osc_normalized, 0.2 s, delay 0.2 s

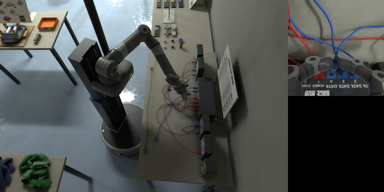R 543 288 60, 38 24 -90, -43 90 6, 7, tips 0 -18 158, 30 126 156, 0 12 160, -30 126 156. Base. Camera 731 -588 1507, -30 42 -86, 89 45 -8

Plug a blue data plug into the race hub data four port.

[0.001, -0.001, -0.002, 0.000, 0.000, 0.000, 1.00, 0.000, 0.000, 0.000, 0.000, 0.000, 0.000, 0.000, 0.000, 0.000, 0.000, 0.000, 0.000, 0.000, 0.000, 0.000]
